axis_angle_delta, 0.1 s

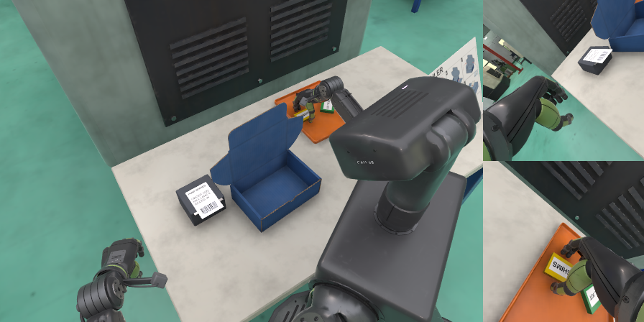R 428 -614 18, 1 0 -100, 89 -46 1, 67, tips 15 6 124, 24 87 126, 6 87 125, -10 40 66, -21 39 60. L 498 219 183, 12 -13 -98, -63 75 -18, 32, tips 15 -23 124, 21 -70 125, 4 -70 125, -12 -71 122, -27 -73 109. Base. Camera 58 364 989, 37 -52 -77, -85 -52 -6

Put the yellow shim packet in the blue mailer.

right position: 0.0 0.0 0.1; rotation: -0.07 -0.99 -0.13 0.3; gripper: 5.8; thumb: 0.1 0.6 0.0; index: 0.0 -0.4 0.0; middle: 0.0 -0.5 0.0; ring: 0.0 0.0 0.0; little: 0.0 0.0 -0.1
left position: 0.0 -0.1 0.0; gripper: 3.3; thumb: 0.0 0.0 0.0; middle: 0.0 0.0 0.0; ring: 0.0 0.1 0.0
